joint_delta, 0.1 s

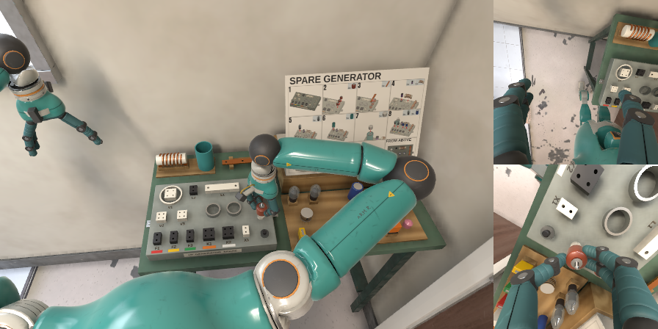R joints 122 97 -78 137 -72 86 -144, 363 -254 908, 0 0 -100, 85 52 0, 22, tips 0 -21 145, 12 18 146, -12 20 147. L joints 147 71 -84 84 -62 110 -40, 507 215 1110, 0 0 -100, 0 -100 0, 126, tips 0 75 145, 12 -74 147, -12 -74 147. Torso joints 360. Base. Camera -87 -134 1621, 65 -11 -75, -18 -98 -1

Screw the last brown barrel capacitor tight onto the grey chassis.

R496508501507497489493485t500516494i500489496m500485495
